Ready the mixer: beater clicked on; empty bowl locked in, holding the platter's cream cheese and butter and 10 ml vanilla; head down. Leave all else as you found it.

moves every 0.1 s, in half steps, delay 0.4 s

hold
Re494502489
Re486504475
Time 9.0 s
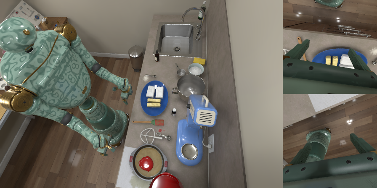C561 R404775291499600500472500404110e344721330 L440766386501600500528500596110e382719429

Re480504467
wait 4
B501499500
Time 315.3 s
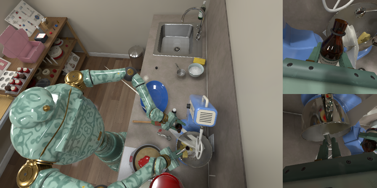C561 R527743275568564535455500589011e434670227 L535742313582549471444562445044e456684385

hold
hold
hold
hold
hold
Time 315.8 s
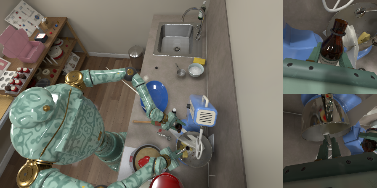C561 R527743275568564535455500589011e434670227 L535742313582549471444562445044e456684385

hold
hold
hold
R496498508516516508500e495530484 L496498498491506504500
R494498515533532517500e490542477 L493496498483512508500
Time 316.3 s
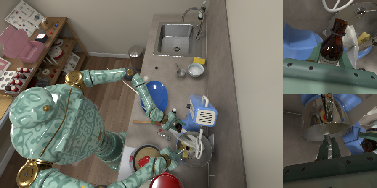C561 R527743275568564535455500589011e434670227 L535742313582549471444562445044e456684385

R493494518548546524500 L492496499480514507500
R494490525560556529500 L492496499480514507500
R496486528568564533500 L492498499479514509500
R499482528572568535500 L493496498479516509500
R504478525576570537500 L493496498480516507500
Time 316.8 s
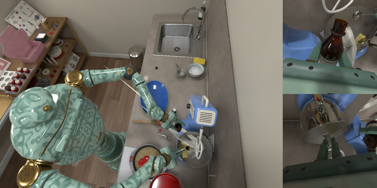C561 R526743278568565534475477594011e433676224 L534741312578549461438554443044e455684388

R509478521576570537500 L493496498480514507500
R512476516575568536500 L492496499479514509500
R516474511571566534500 L492496499479514509500
R516476505565562533500 L492496499480514507500
R515480503560556529500e505500516 L492494499480514507500
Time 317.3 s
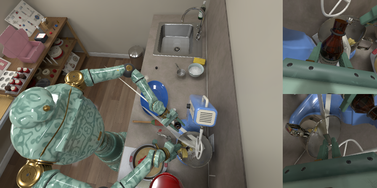C561 R527739284568565534542427554011e432683225 L533741312568546442426538444044e453686394

R514484499548546524500 L492494499480514507500
R510486497536534518500 L492494499480516507500
R504492499520518510500 L492496499482516509500
L492494499479514509500
L492494499479514509500
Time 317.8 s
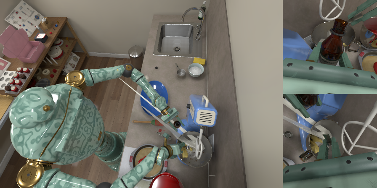C561 R531733286569564534572434479011e433685229 L531740311556538426417522449044e451690396

L492494499480514507500
L492492499480514507500
R497500500496496498500 L492494499482514509500
R488508501471472485500 L494496499488508504500
R480516503441446469500
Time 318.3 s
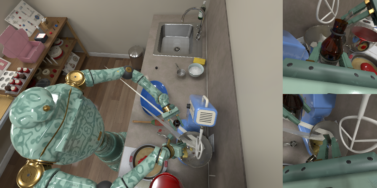C561 R532732285568565534573440468011e433685230 L529739311542527414410507458044e451693394

R476522498426432463500 L497498500500500500500
R478524494425430464500
R482524486425430464500
R485522484426430463500
R489522478425430461500e499476486
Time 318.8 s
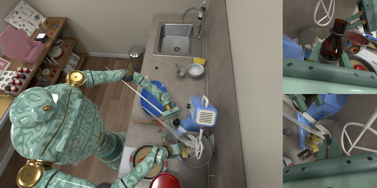C561 R529735286569564534563424515011e433685227 L528739311536521409407500463044e451695391

R493518475425430461500
R498512471428432465500
R501510472432436467500
R505506476439444469500
R505502481448454474500
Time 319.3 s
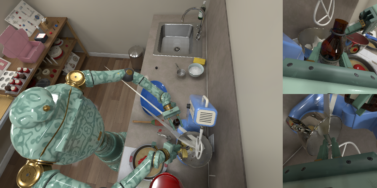C561 R526742281569564534504449586011e432680224 L528738311536521409407500463044e451695391

R503498488469472486500
R501498494
hold
hold
R498498501499500498500
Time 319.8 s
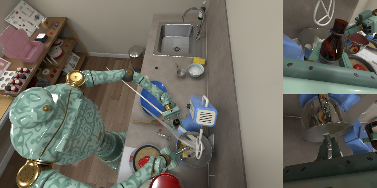C561 R527743275568565534456499590011e434673225 L528739311536521409407500463044e451695391

hold
hold
hold
hold
hold
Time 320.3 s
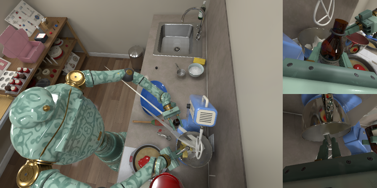C561 R527743275568565534455501589011e434673225 L528739311536521409407500463044e451695391

hold
hold
hold
hold
hold
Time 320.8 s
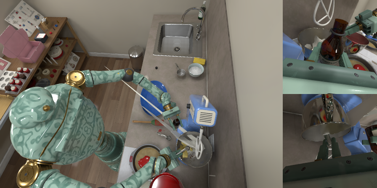C561 R527743275568565534455500590011e434673225 L528739311536521409407500463044e451695391

hold
hold
hold
hold
hold
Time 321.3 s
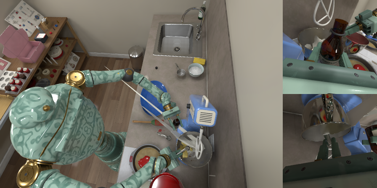C561 R527743275568565534455500590011e434673225 L528739311536521409407500463044e451695391

hold
hold
hold
hold
hold
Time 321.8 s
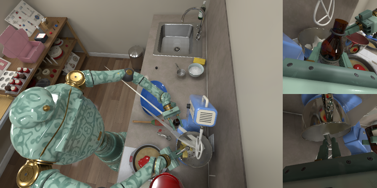C561 R527743275568565534455500590011e434673225 L528739311536521409407500463044e451695391

hold
hold
hold
hold
hold
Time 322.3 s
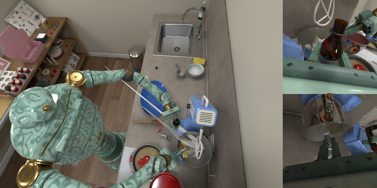C561 R527743275568565534455500590011e434673225 L528739311536521409407500463044e451695391

hold
hold
hold
hold
hold
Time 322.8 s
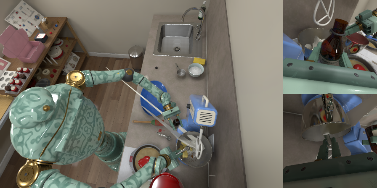C561 R527743275568565534455500590011e434673225 L528739311536521409407500463044e451695391

hold
hold
hold
hold
hold
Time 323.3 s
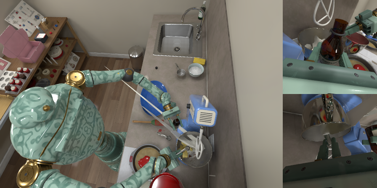C561 R527743275568565534455500590011e434673225 L528739311536521409407500463044e451695391

hold
hold
hold
hold
hold
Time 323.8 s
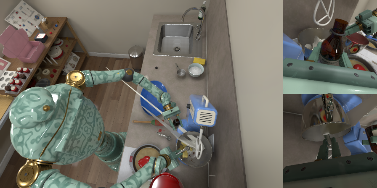C561 R527743275568565534455500590011e434673225 L528739311536521409407500463044e451695391

hold
hold
hold
hold
hold
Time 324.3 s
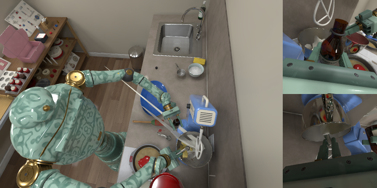C561 R527743275568565534455500590011e434673225 L528739311536521409407500463044e451695391

hold
hold
hold
hold
R459502509501500502500e484518459 L470480503
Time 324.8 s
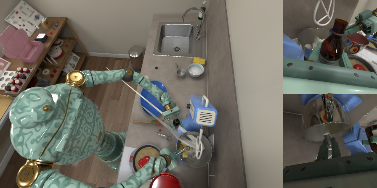C561 R527743275568565534455500590011e434673225 L528739311536521409407500463044e451695391

R421502515e471534429 L441462505500498500500
R408496515500502497500e464538427 L418462498500490500500
R410494514500502497500e465534441 L404474483497482500500
R416498506502510499500 L401486472497478500500
R422502494501518502500 L403490468500478500500
